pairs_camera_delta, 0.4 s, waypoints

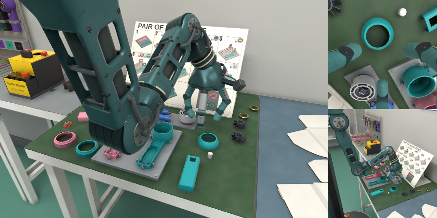R 110 25 627, -2 90 43, -97 8 -22, 64, tips 0 -40 153, 35 20 153, -35 20 153. Base. Camera 422, 0 -86 -51

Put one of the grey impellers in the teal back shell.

position x=+105 y=+27 z=+13 rotation rx=+5.6 ry=-2.4 rz=-2.9 grip=+1 thumb thumb_x=+0 thumb_y=+0 thumb_z=+0 index index_x=+0 index_y=+0 index_z=+0 middle middle_x=+0 middle_y=+1 middle_z=+0 | base forward=+0 left=+0 turn_left=+0.0
